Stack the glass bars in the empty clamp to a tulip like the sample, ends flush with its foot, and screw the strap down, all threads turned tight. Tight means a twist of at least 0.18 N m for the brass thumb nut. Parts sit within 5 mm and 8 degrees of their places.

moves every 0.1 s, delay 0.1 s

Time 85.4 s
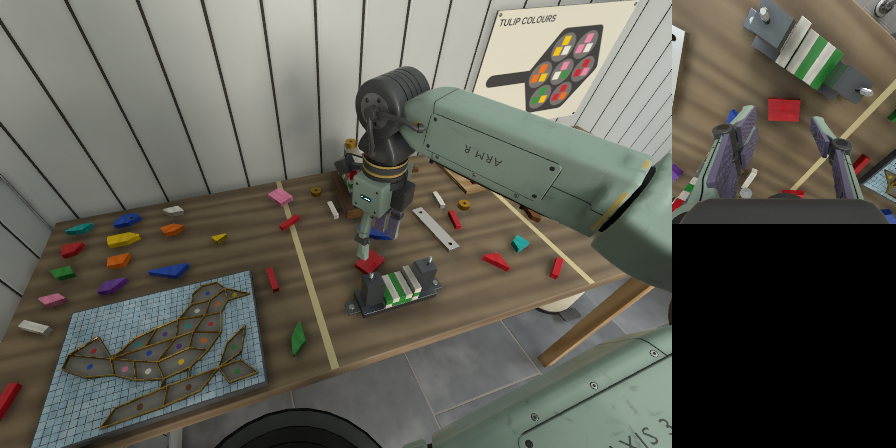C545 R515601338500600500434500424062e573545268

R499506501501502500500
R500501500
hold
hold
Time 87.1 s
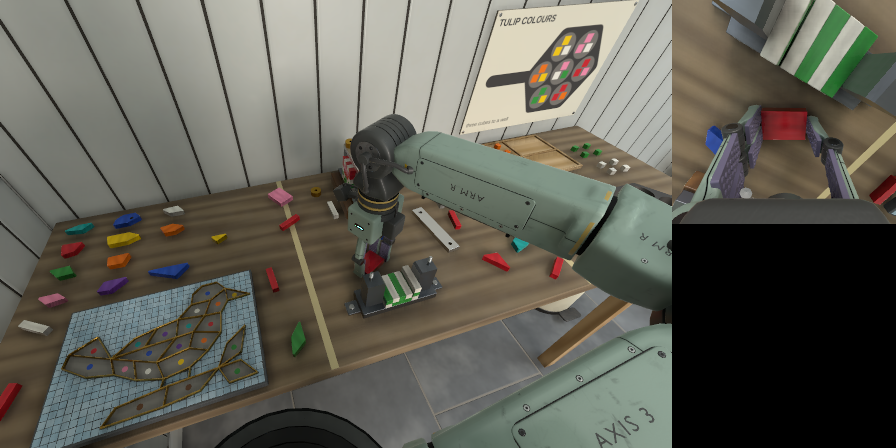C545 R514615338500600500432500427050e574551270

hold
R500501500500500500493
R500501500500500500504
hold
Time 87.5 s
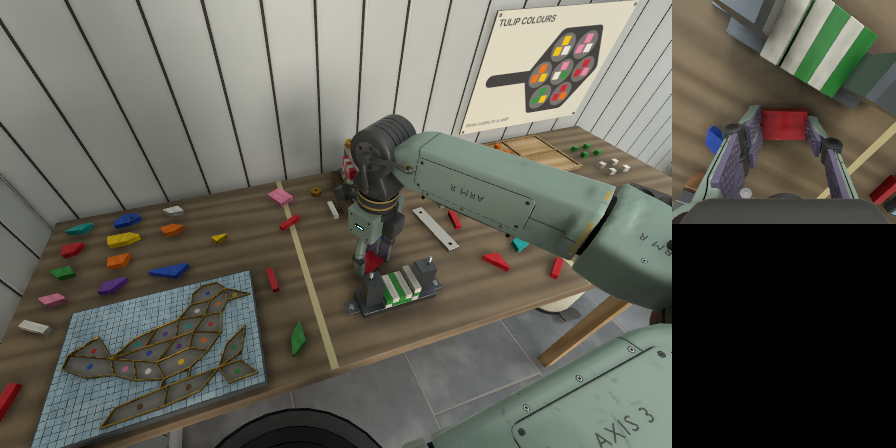C545 R514615338500600500432500427049e574551270

R500499500
R500492500
R501482500500499500500
R501467499500498500500
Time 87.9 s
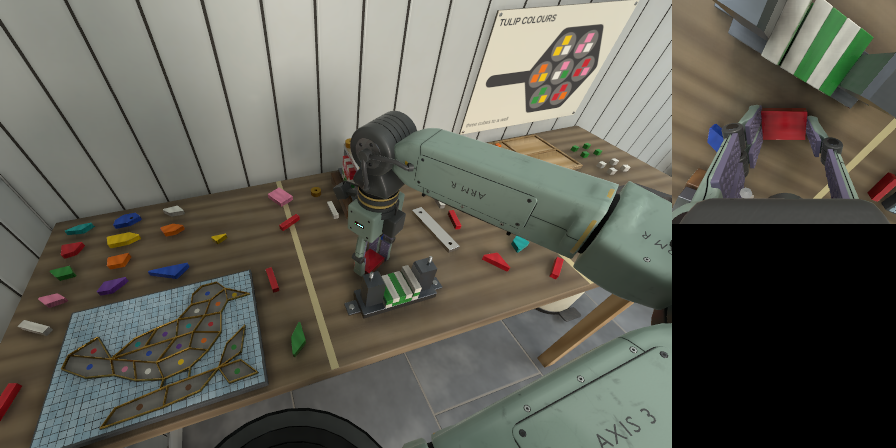C545 R514611338500600500432500426049e574549270

R502455497499495500500
R504449492499487500500
R507451488500479500500
R510467484500472500500
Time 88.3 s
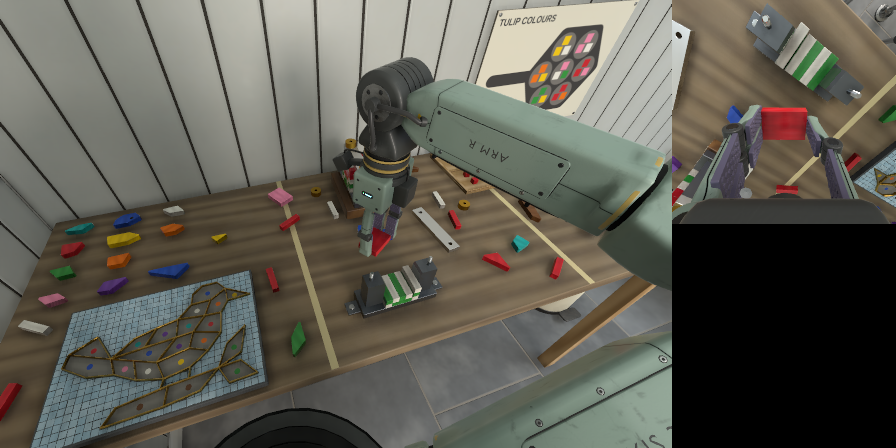C545 R516592335500600501446500416049e573544266

R511486482499468500500
R512496480499465500500
R512499480500465500500e508511481
R511500481500467500500e505503478
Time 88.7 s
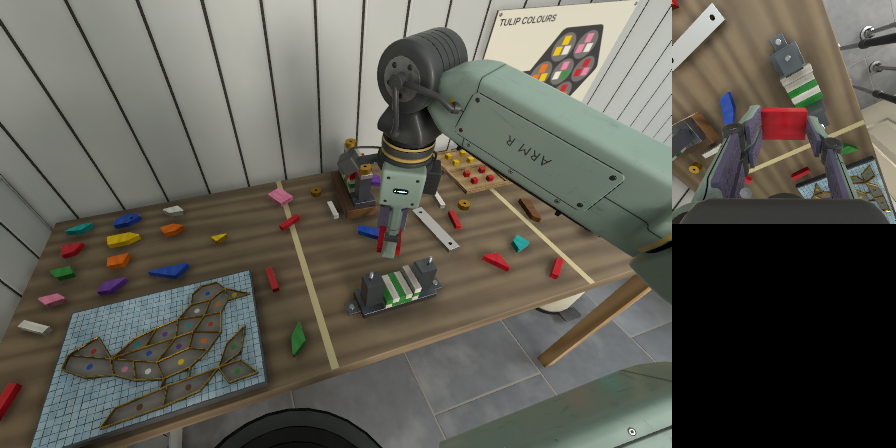C545 R521588327500600501492500400049e576549259

R511500482499469499500e504499478
R508500486499476499500e501494481
R505500491500485500500e500496487
R502501496500492500500
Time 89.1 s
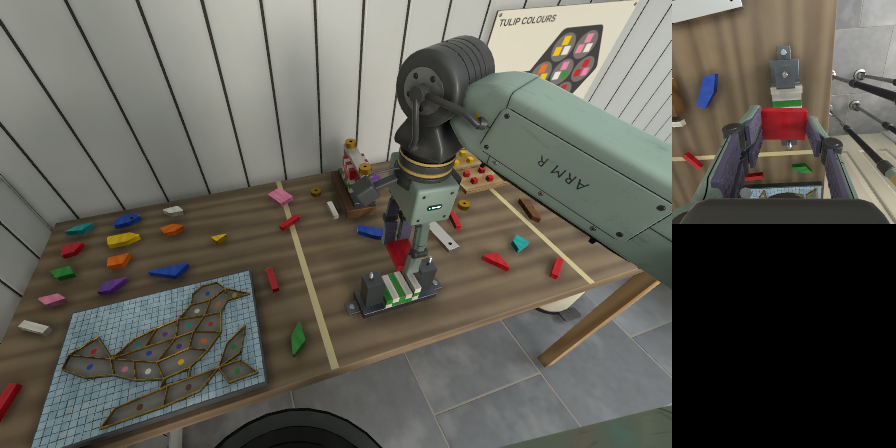C545 R524588321500600500527500404049e577548251

R501500499
hold
R500500500
R500502500
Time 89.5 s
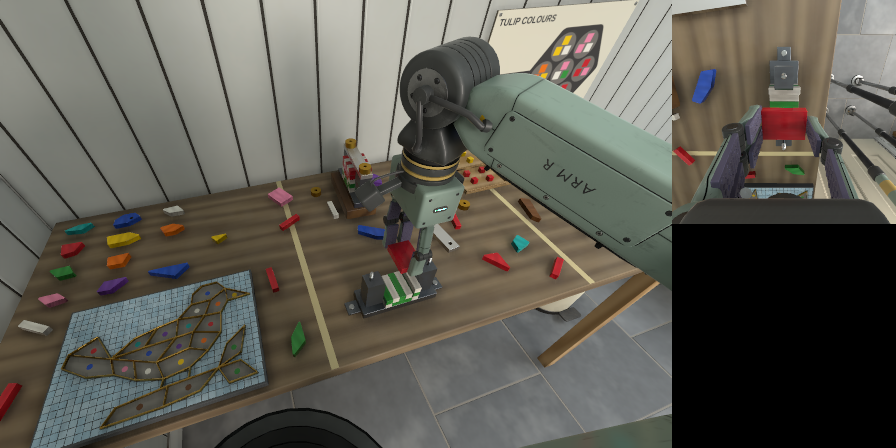C545 R525588321500600500529500404049e577549251

R499508501
R498517501
R498528500
R499535500
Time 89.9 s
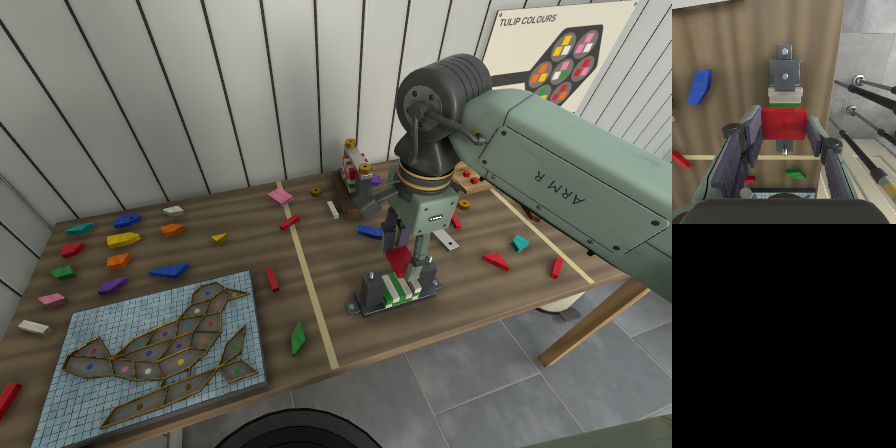C545 R524595321500600500529500404049e578552251

R500531500
R500522500
R502512500
R503506499
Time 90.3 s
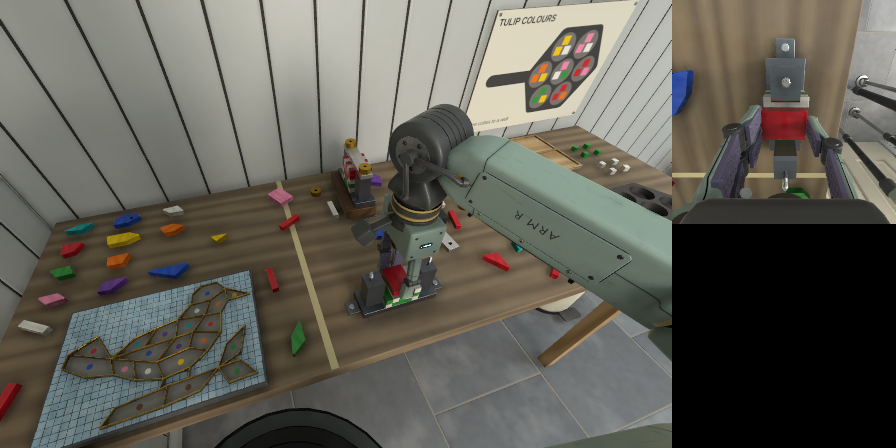C545 R524605321500600500529500404049e580556251

hold
R501500500
hold
hold
R501500500500500500510
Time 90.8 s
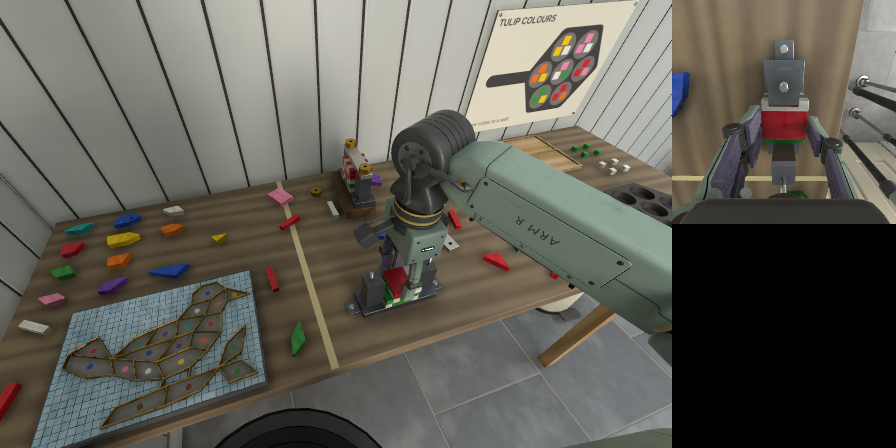C545 R525605321500600500529500404049e580557250

hold
hold
hold
R500496500
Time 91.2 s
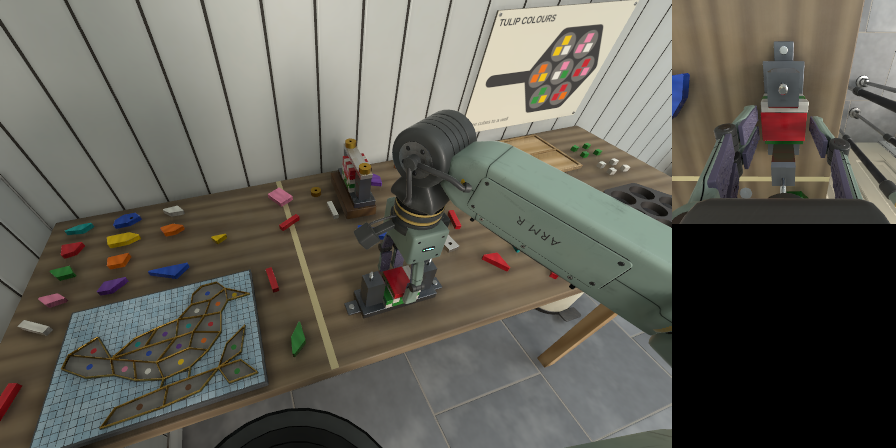C545 R525605321500600500529500404059e580557250

R500490500
R500478500
R500464500
R503459507
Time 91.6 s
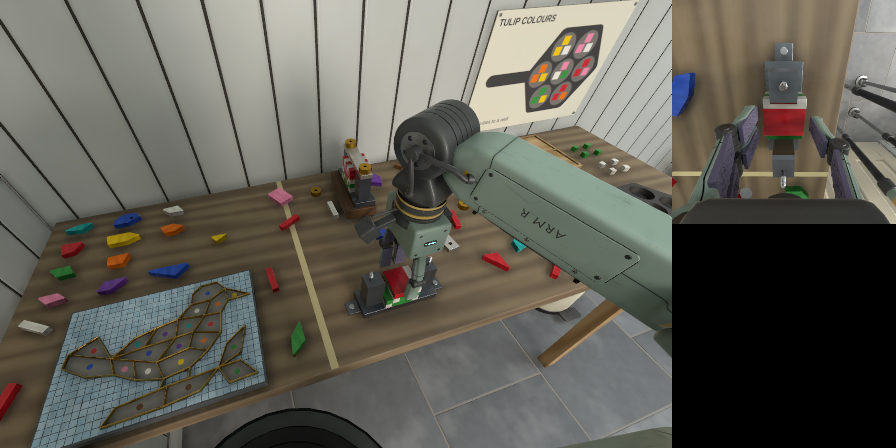C545 R525599321500600500529500404059e579553250

R509465518500501500500e492480512
R515479531499502500500
R519494540500502500500
R522505544500503500500
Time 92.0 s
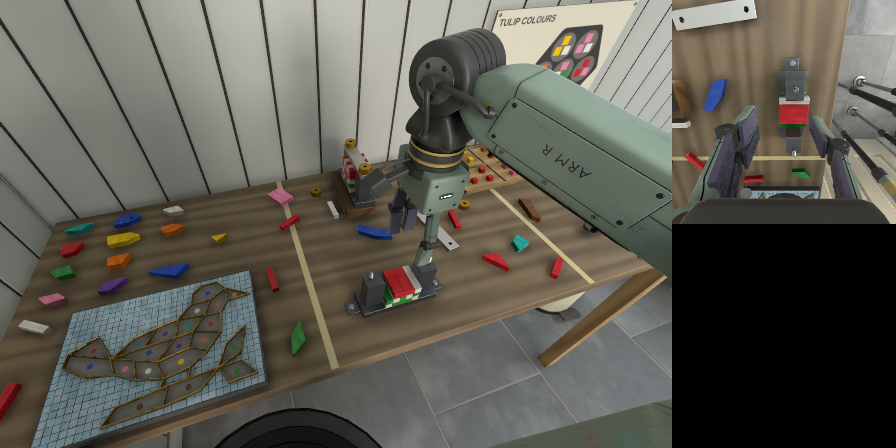C545 R529586330500600500528500404059e576548258

R524509546
R524512547501503499500
R523514545501503499500
R523516544501503499500
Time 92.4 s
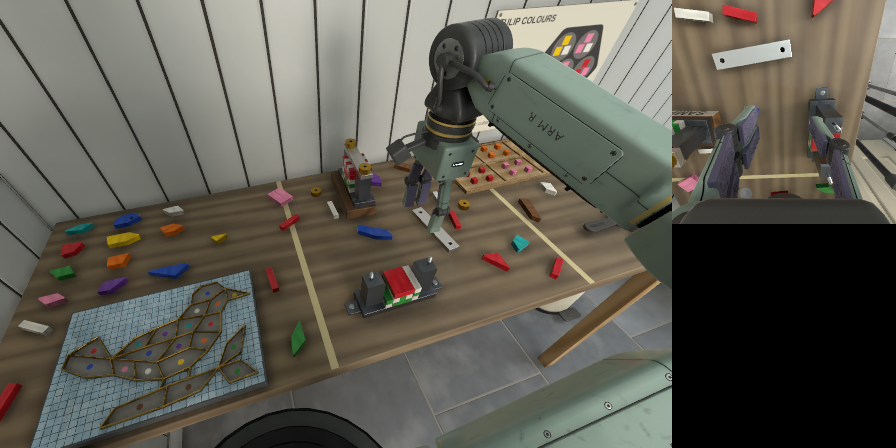C545 R539590349500600499524499403059e574550270

R523517545501502499500
R523518546501502499500
R522518545501503500500
R522518544501503500500
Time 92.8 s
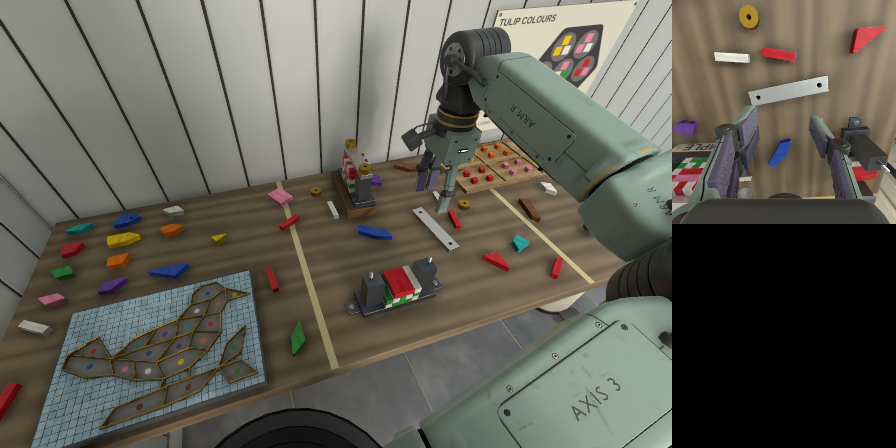C545 R548596365500600499521499402059e571553280

R522517542501502499500
R518514535501502499500
R513511525
R507506514501501499500
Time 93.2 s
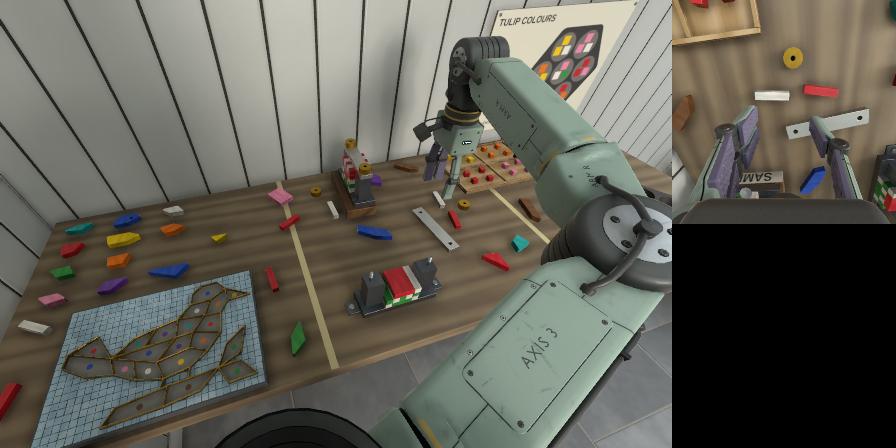C545 R557603383499600499517499401059e562558296

R503503506
hold
hold
hold
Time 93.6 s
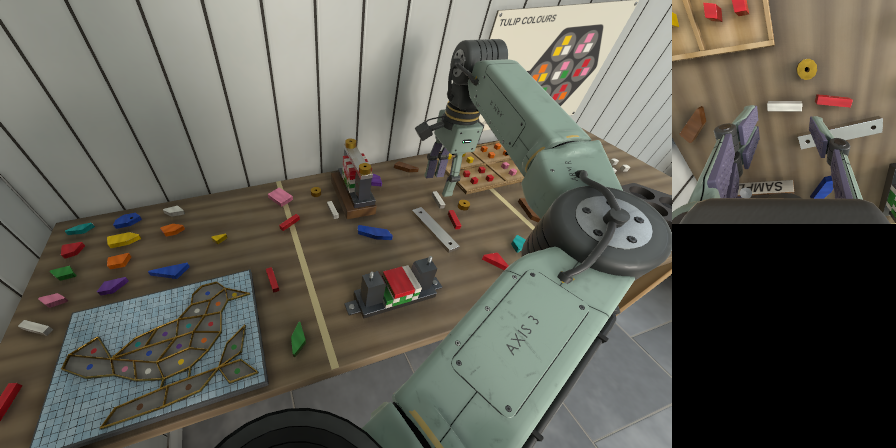C545 R558604386500600500516500401059e562558297

R500505500
R500511500
R500520500
R500525500
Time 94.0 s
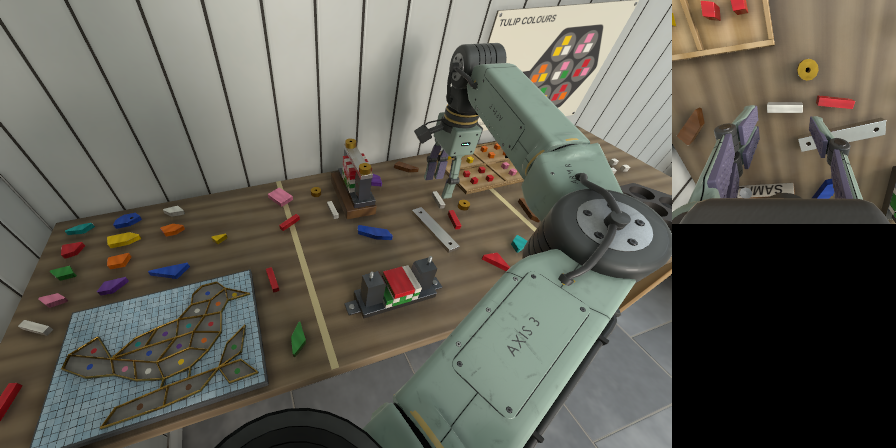C545 R558606386500600500516500401059e562559297

R500522500
R500513500
R500507500
hold
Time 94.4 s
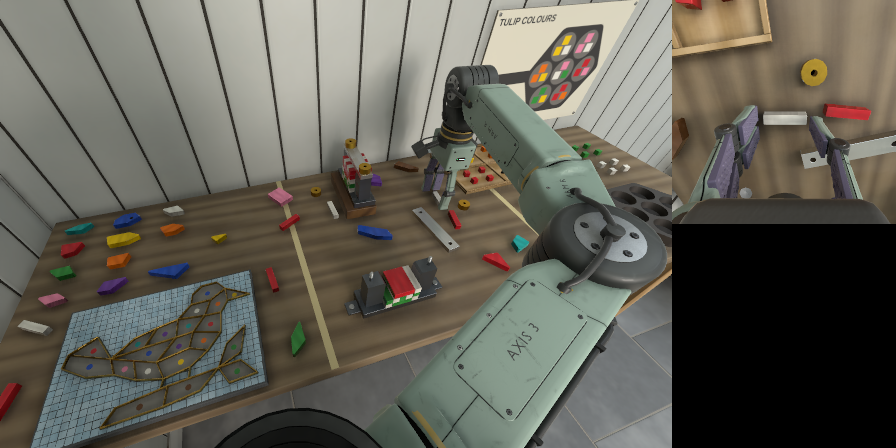C545 R558615386500600500516500401059e564563296

hold
hold
R500499500500500500485
R500500500
hold
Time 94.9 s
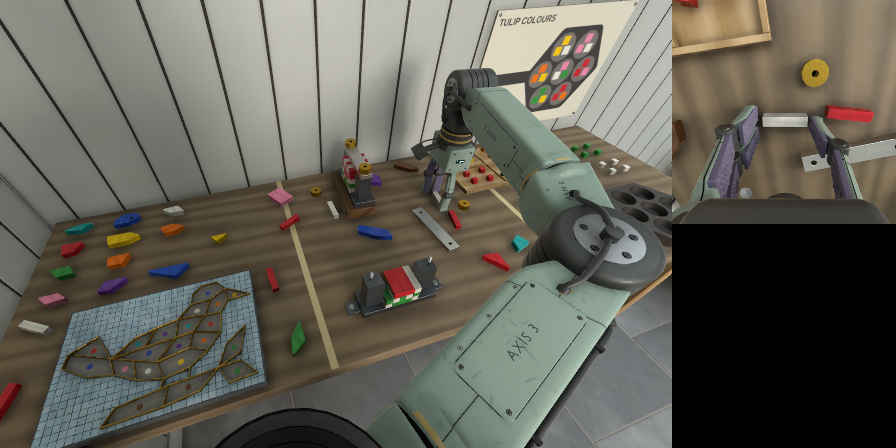C545 R558615386500600500516500401058e564563296

hold
hold
hold
R500500500500500500493
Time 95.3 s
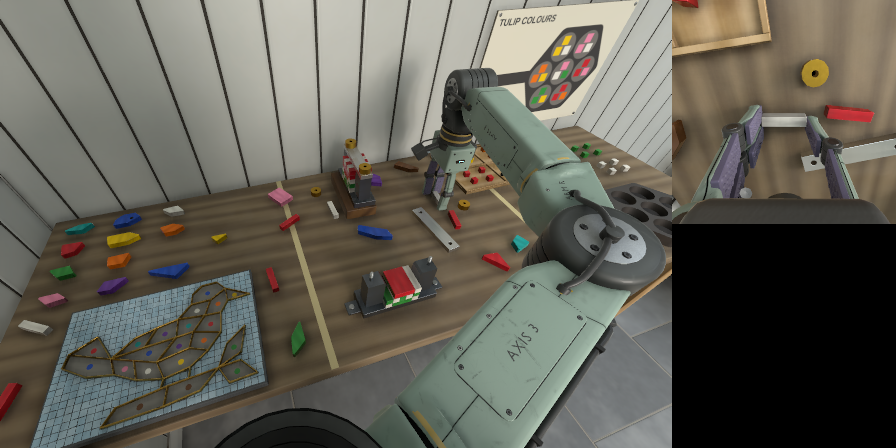C545 R558615386500600500516500401049e564563296

R500500500500500500504
hold
hold
R500496500
R500487500
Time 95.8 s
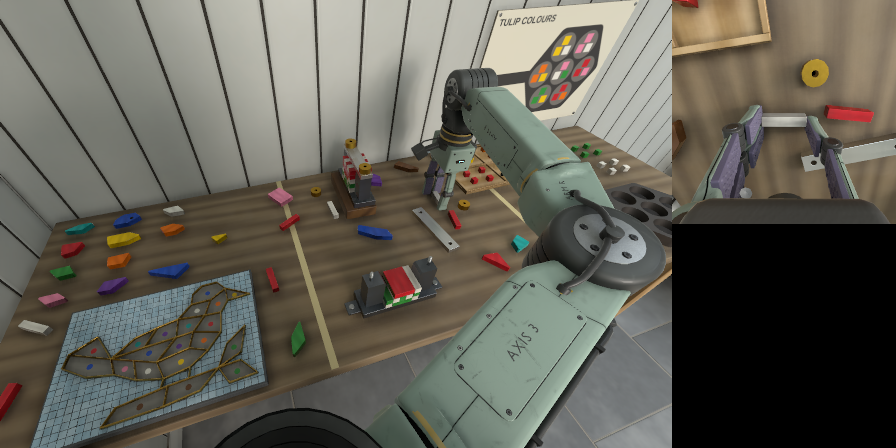C545 R558615386500600500516500401049e564563296

R497475496
R492465488500499500500
R486464476
R478472463500498500500
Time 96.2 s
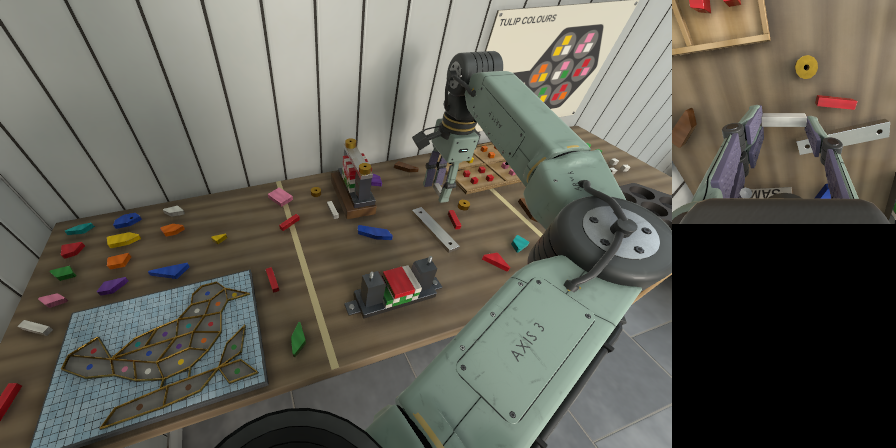C545 R556604382500600500517500401049e565557292

R473482455499497500500
R472486453499497501500
R472486453499498501500
R472485453499498501500
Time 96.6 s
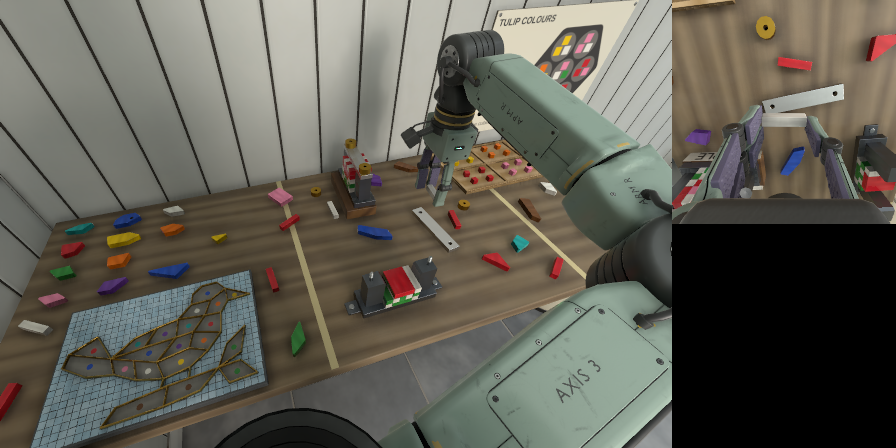C545 R546596366501600501520501402049e570553281

R471485452499497501500
R472486452499497501500
R472489452499497501500
R471492452498497501500
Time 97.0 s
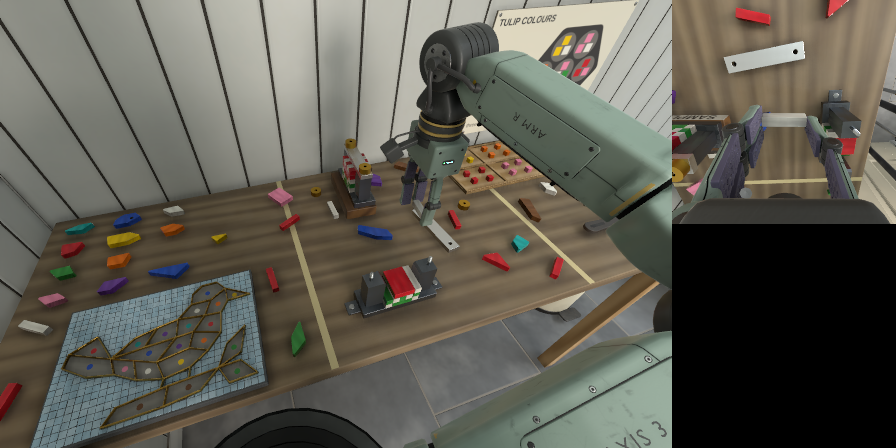C545 R534590347501600501524501403049e574549268

R471496452498497501500
R472499453499498501500
R476500460499498501500
R482500470
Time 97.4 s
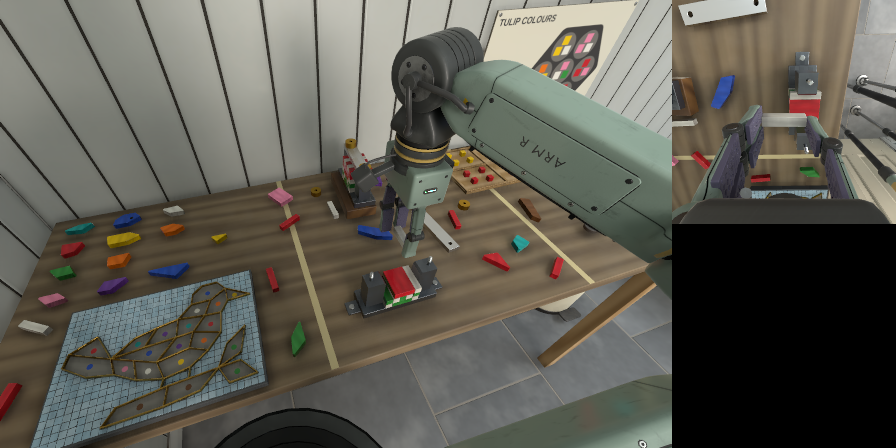C545 R522588327501600501528501404049e576548257

R489501483499499501500
Re500498496
R499500499
hold
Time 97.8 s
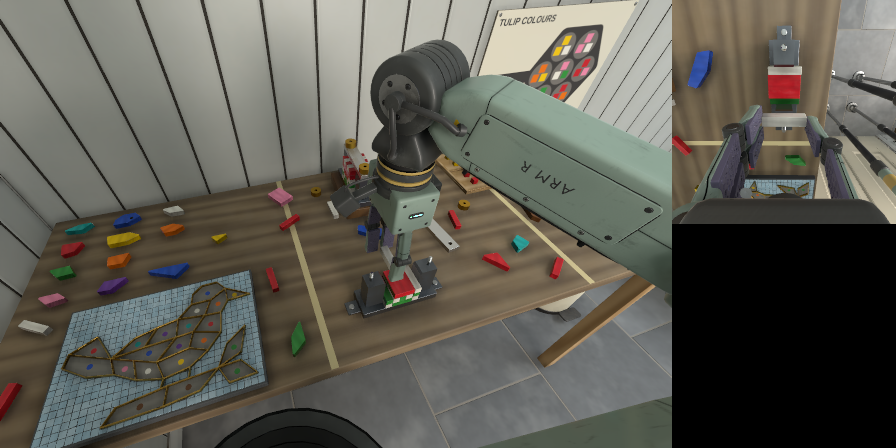C545 R517588318500600500529500404049e577547253

hold
R500506501
R500513501
R500523501
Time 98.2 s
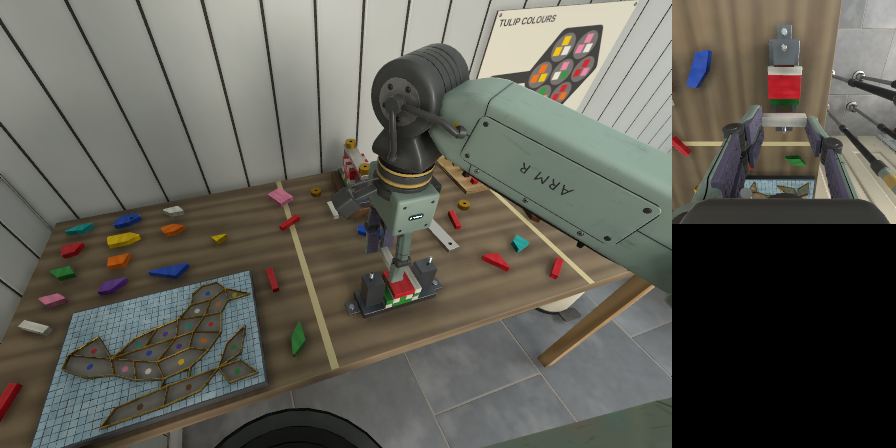C545 R517590319500600500529500404049e577547253

R500530501
R500529500
R499522500
R500516500
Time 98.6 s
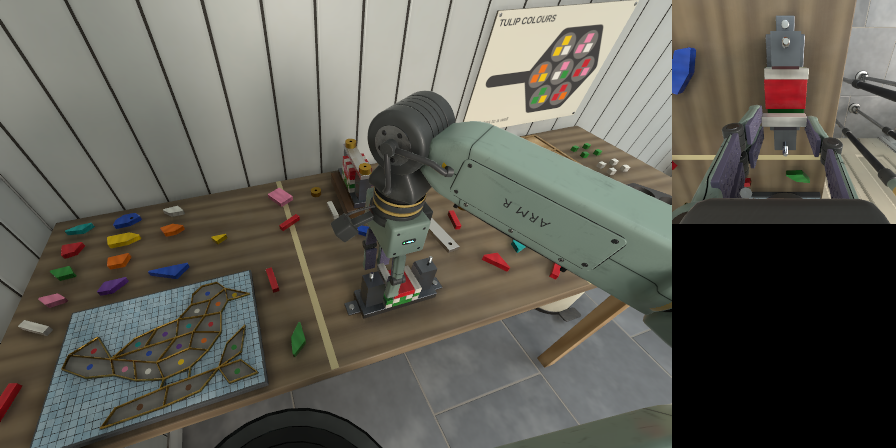C545 R517601319500600500529500404049e578553254

R500511500
R500508499
R501505499
R501502499
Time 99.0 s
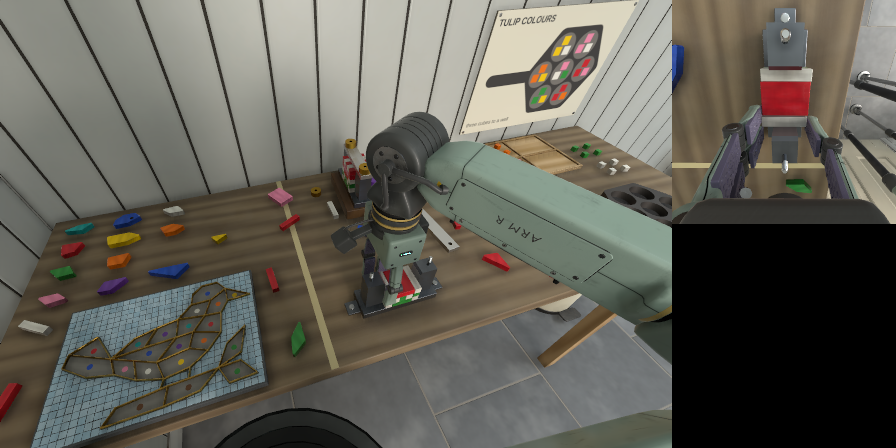C545 R517605319500600500529500404049e579555254

hold
hold
R500501500500500500510
hold
hold
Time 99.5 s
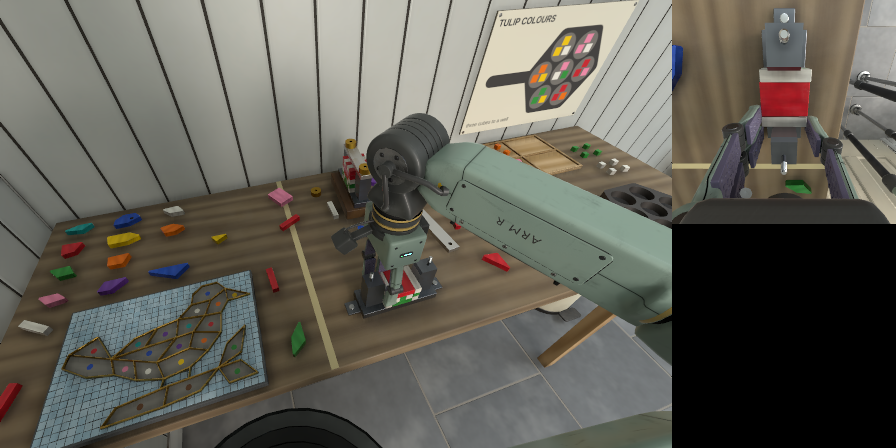C545 R517606319500600500529500404052e579556254

hold
R500495500
R500488500
R500475500
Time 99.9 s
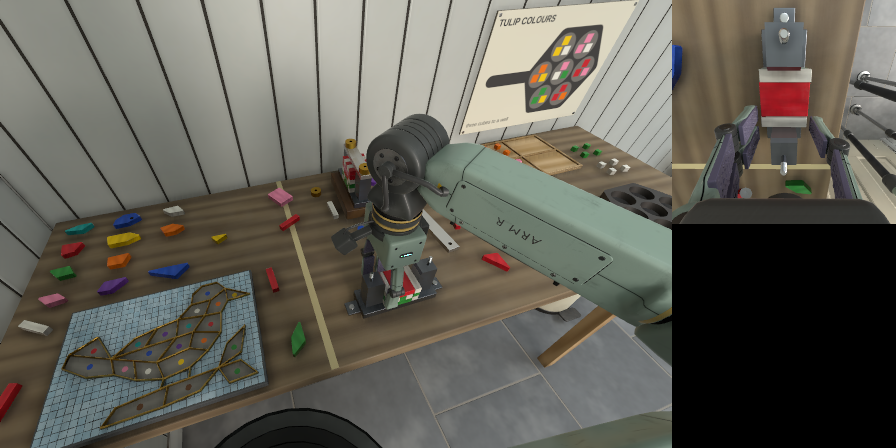C545 R517604319500600500529500404059e579555253

R500461500
R509458502500503500503
R524466504500507500503e496485487
R539480507499511500500
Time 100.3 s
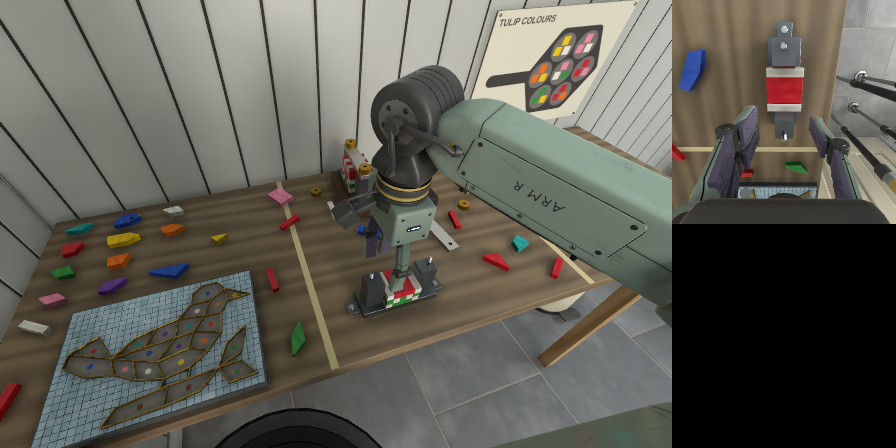C545 R518591319500600500528500404060e578550253

R548495508500515500500
R552504510500517500500
R553508509500517499500
R554510510500517499500e501502485
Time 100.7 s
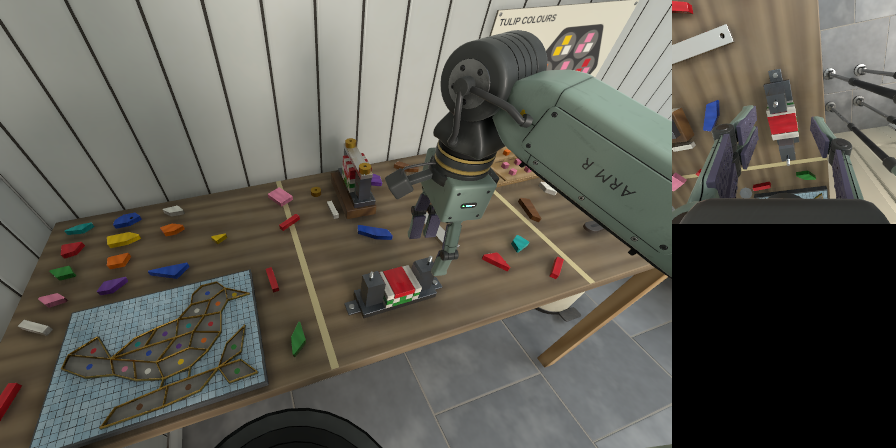C545 R540587323499600500505500400062e578550243

R553512509500516499500e497490484
R554513510500516499500e497490488
R552513509500516499500e499498495
R553514510501517499500
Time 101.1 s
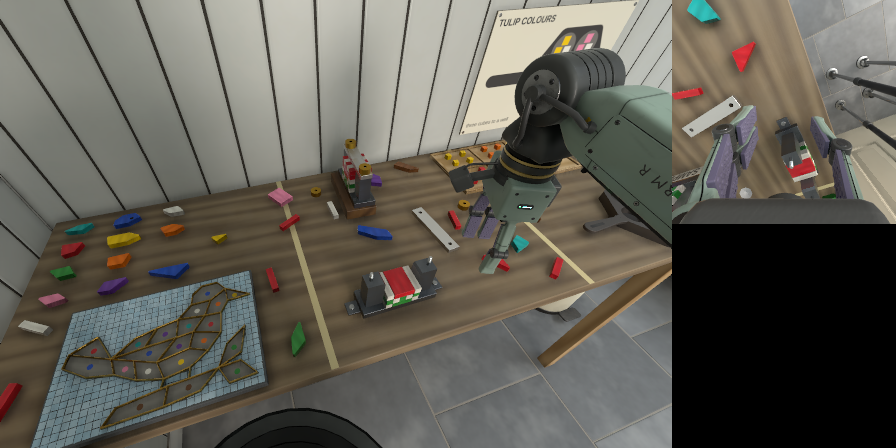C545 R562592326499600499482499402062e578549239

R553514510501516499500
R553514510500516499500
R553514510500516499500
R551514510501516499500
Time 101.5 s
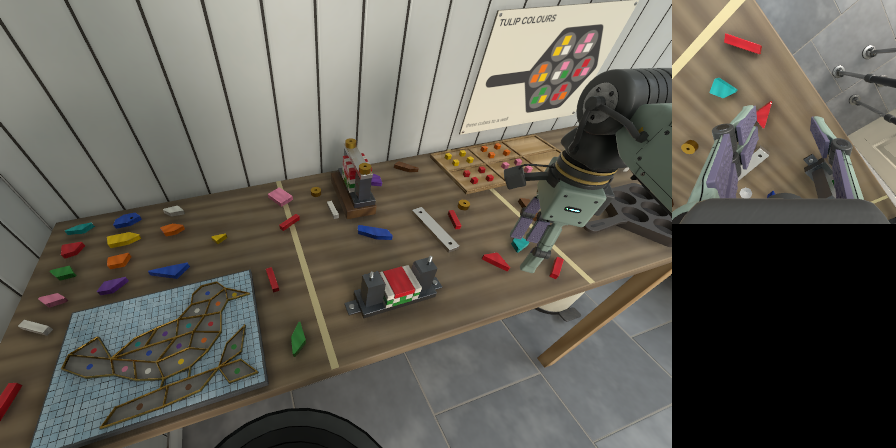C545 R581597330499600499462499408062e579551241

R549513509501515499500
R542511508500513499500
R530508506500509499500
R517505504501506499500
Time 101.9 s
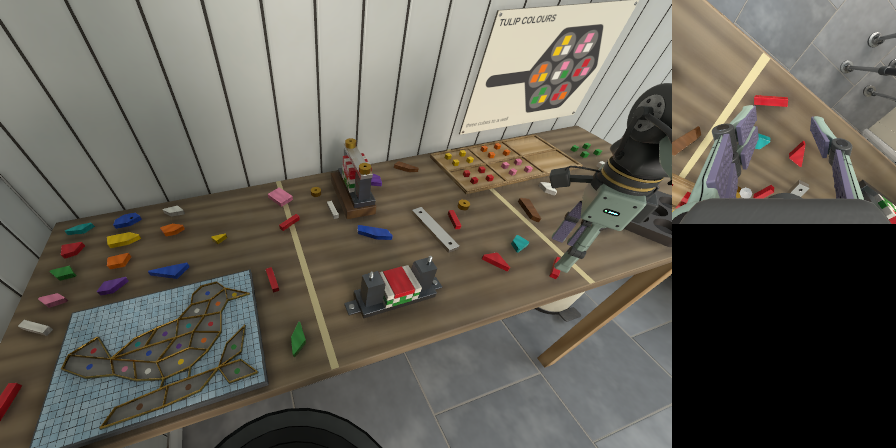C545 R603603333499600499441499419062e579555248

R506502502
hold
hold
R500500500
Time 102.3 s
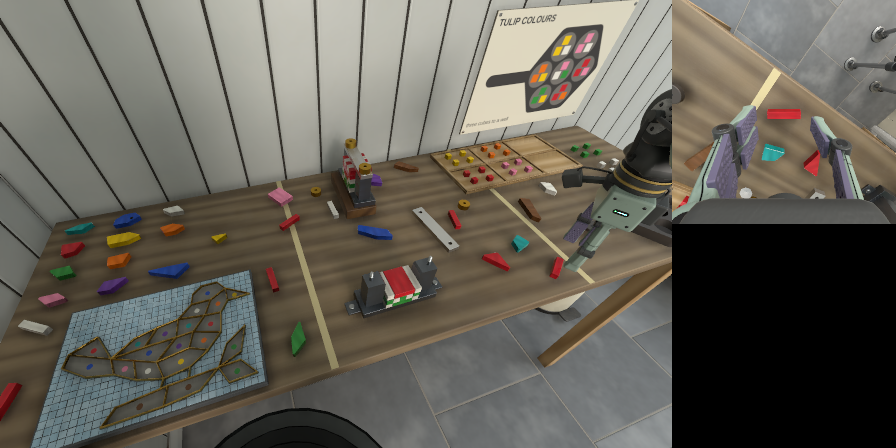C545 R606604334500600500439500421062e580555248

R500503500
R499508500
R499515500
R500523500
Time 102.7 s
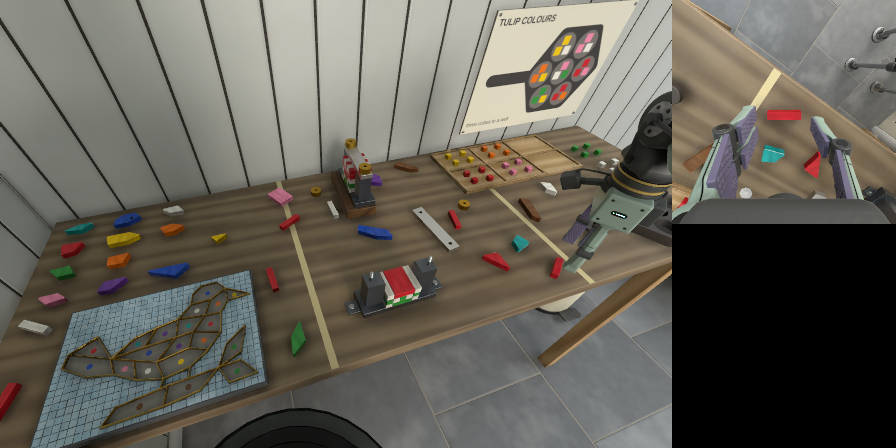C545 R606606334500600500439500421062e580556248

R500524500
R500519500
R500510500
R500504500
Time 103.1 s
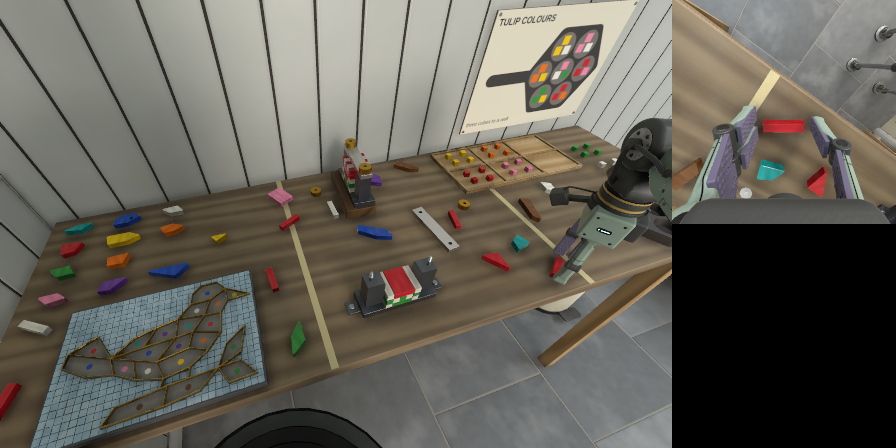C545 R606614334500600500439500421062e581560247

hold
hold
hold
R500500500500500500482
hold
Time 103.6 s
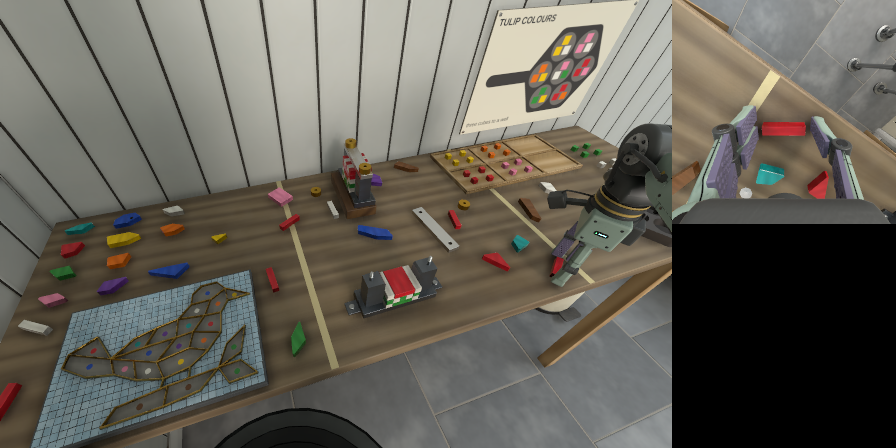C545 R606615334500600500439500421062e581560247

hold
hold
hold
hold
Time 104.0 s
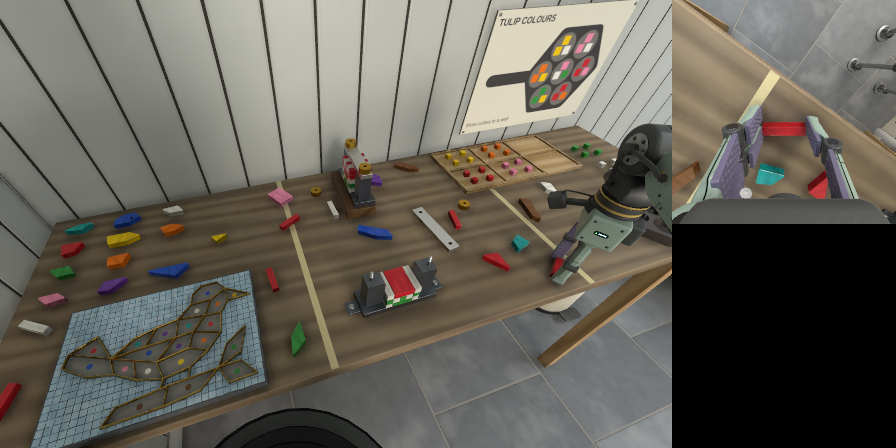C545 R606615334500600500439500421049e581560247

R500500500500500500493
R500500500500500500504
hold
hold
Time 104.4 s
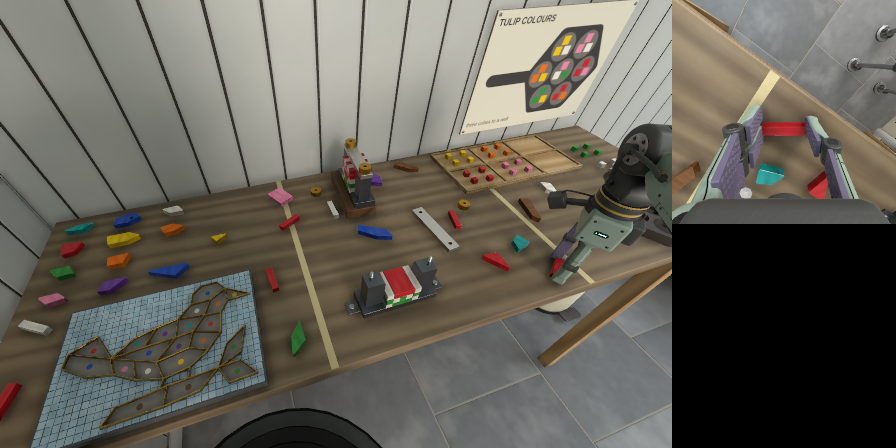C545 R606615334500600500439500421049e581560247

R500496500
R500488500
R495477500500498500500
R488466499500495500500
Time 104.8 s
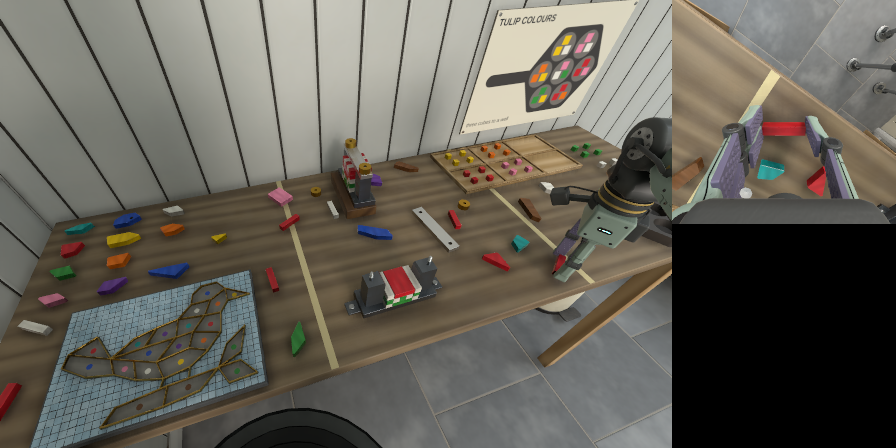C545 R605610334500600501440500420049e580558247

R475465496499491500500
R461474494499486500500
R451484492499482500500
R447487492500480501500
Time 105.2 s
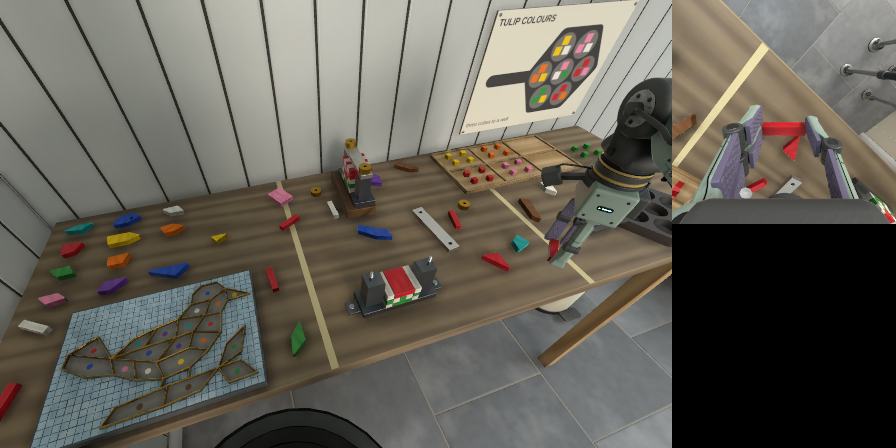C545 R593599332501600500452500412049e579553245

R447488492500480501500
R448488492500481501500
R446488492499480501500
R447488492499480501500
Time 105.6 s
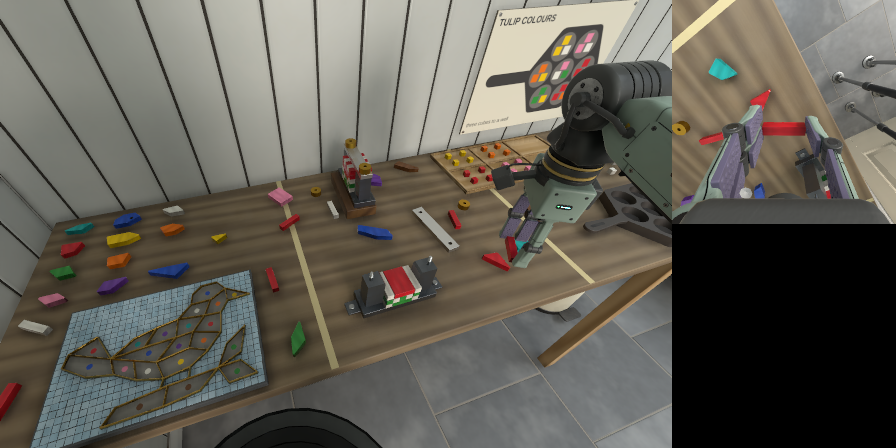C545 R571594329501600501479501402049e578550240

R446488492499480501500
R447488492500481501500
R448491492500481501500
R449494493500481501500
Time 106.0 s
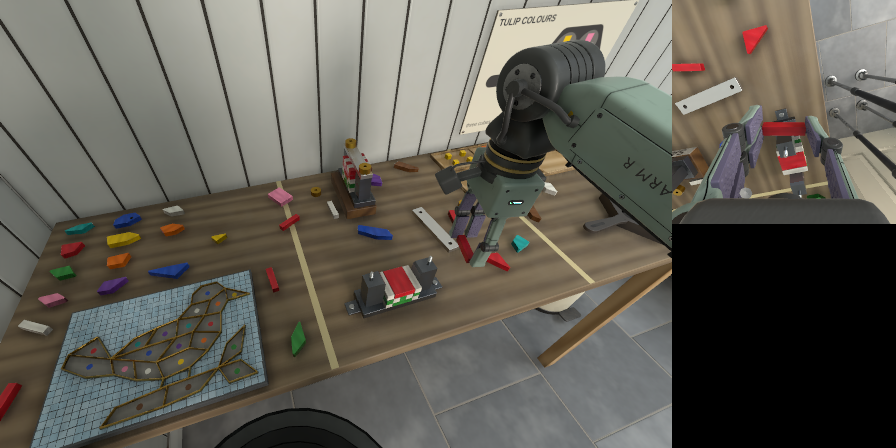C545 R546589325501600500511500401049e577547242

R456497494499484501500e498495513
R468499496499488501500
R481500497500493501500
hold
